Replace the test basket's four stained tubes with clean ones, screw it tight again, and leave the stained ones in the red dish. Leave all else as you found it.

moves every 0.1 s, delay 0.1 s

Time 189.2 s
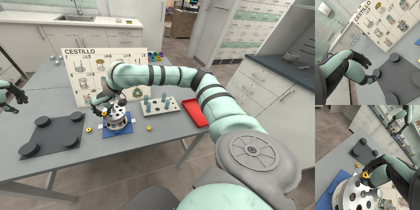C545 R451595325501600500402501481015t513526604i520554605m505554605e546556340 L394574313500600500528500404030t512481604i520439605m505439605e385515219

hold
hold
R501497499
R501496499
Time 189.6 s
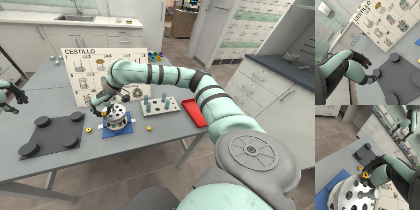C545 R451595325500600500404500472015t513526604i520554605m505554605e545557340 L394574313500600500528500404030t512481604i520439605m505439605e385515219

hold
hold
hold
R500490498 Lt501500500i500501500m500501500
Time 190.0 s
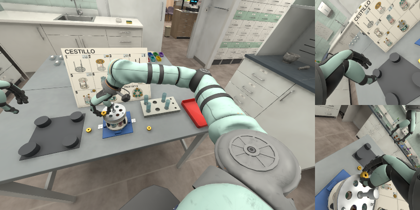C545 R451594325500600500404500472015t513526604i520554605m505554605e545557340 L394574313500600500528500404030t512481604i520439605m505439605e385515219

R499480496 L502498499
R498470493 L511499502500502500500
R501466490 L522500506500504500500
R520477494500503500500t500509498 L534500510500505500500
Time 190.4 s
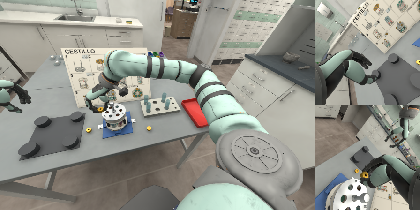C545 R450585324500600500404500472015t513526604i520554605m505554605e544552340 L397574314500600500526500404029t513481604i520440605m505440605e385515220

R542492501500505500500 L544500513500506500500
R553500505500506500500 L551500516501508500500
R554503506499506500500 L554500517501508500500
R553505506499506500500 L553501516500508500500
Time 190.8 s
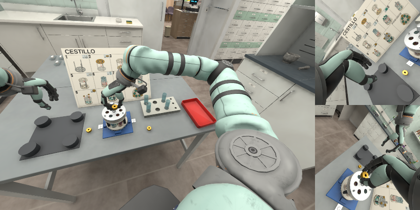C545 R468582324499600500402499480015t512526604i520553605m505554605e559547338 L416575320500600500516500401029t513481604i520440605m505440605e390514228

R552505506500506499500 L551501515500508499500e522498529
R552505505500505499500 L551500515500508499500
R552506505500505499500 L550500514501508500500
R552509505499506499500 L548501514501508500500
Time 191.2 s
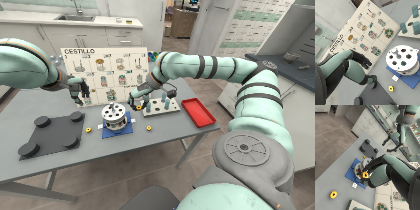C545 R490584326499600500401499489015t512526604i520553605m505554605e584541327 L439576327500600499504499400029t513481604i520440605m505440605e400513241

R549515504499507499500 L543501512501507500500
R540527503500505499500 L533500509501505499500
R529538502500502499500 L521499506500504499500
R515545501500501499500 L510499503
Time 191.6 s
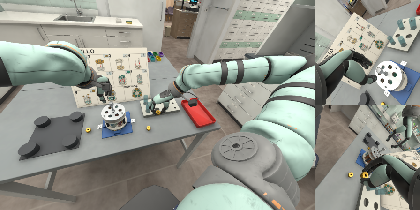C545 R509594329499600500400499497015t512526604i520553605m505554605e597527311 L456577332500600499495499400029t513481604i520440605m505440605e409514251

R506547501
R502541499 L499499499501500500500
R500532498
R500521497
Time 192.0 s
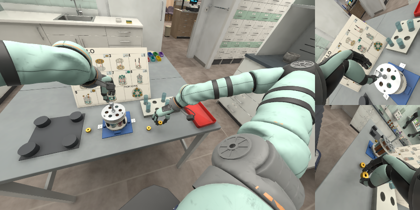C545 R512614329500600499400500497015t512526604i520553605m505554605e597534314 L458577333500600500494500400029t513481604i520440605m505440605e411515252

R500513498
R500509499 L500498498
R500506499t502509497m500496498
R499503499
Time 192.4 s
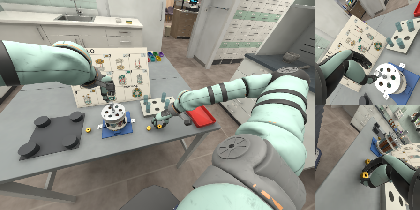C545 R512620329500600500400500497015t512526604i520553605m505554605e597539316 L458577333500600500494500400029t513481604i520440605m505440605e411515252

hold
R500498498
hold
hold
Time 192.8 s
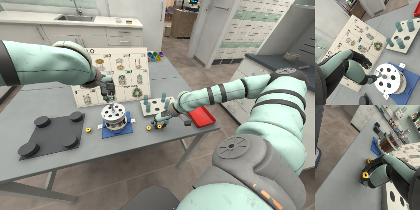C545 R512621329500600500400500498015t512526604i520553605m505554604e597540317 L458577333500600500494500400029t513481604i520440605m505440605e411515252

hold
L499498498
R499498498
hold
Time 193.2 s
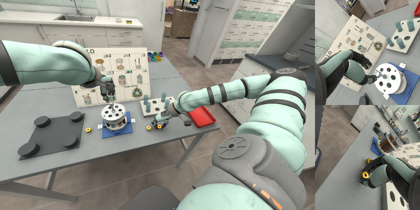C545 R512621329500600500400500498015t512526604i520553605m505554604e597540317 L458577333500600500494500400029t513481604i520440605m505440605e411515252

hold
hold
Rt501505499i500497500m500498500 L499507498
Rt499500500i500499500m500499500 L499515498
R499499499t500499500i500501500m500501500 L500517498
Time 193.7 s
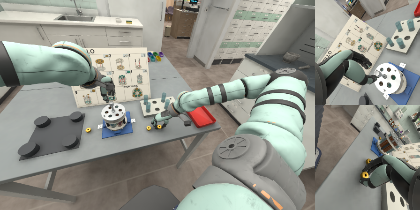C545 R512621329500600500400500497015t512526604i520554606m505554605e596540317 L457578333500600500494500400029t513481604i520440605m505440605e411516253

R499497499t500498500i500502500m500502500 L500515498
R500489499t500498500i500503500m500503500 L500512498e501505503
R500478498t500498500i500503500m500503500 L500509498e501505503
R500466498t500497500i500504500 L501504498e502504503
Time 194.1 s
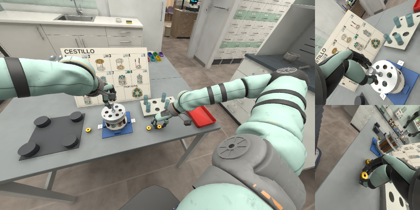C545 R512619329500600500400500498020t512523604i520556606m505556605e597539316 L457586333500600500494500400029t513481604i520440605m505440605e411519254

R500457499t501497500 L500501498e501502501
R500452500m500501500
R501450502 L499498499
R504453507500504500500t500499500
